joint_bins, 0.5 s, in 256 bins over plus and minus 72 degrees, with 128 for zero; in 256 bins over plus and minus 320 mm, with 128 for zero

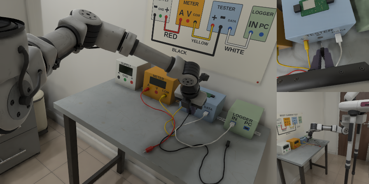R joints -41 98 111 90 111 56 -70, 900 11 52, 49 9 -87, 18 -98 0, 11. Torso joints 628. Base. Camera 202 -355 500, 64 62 -46, 72 -68 9

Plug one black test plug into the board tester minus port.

129 127 128 125 127 128 130 0 128 128 128 128
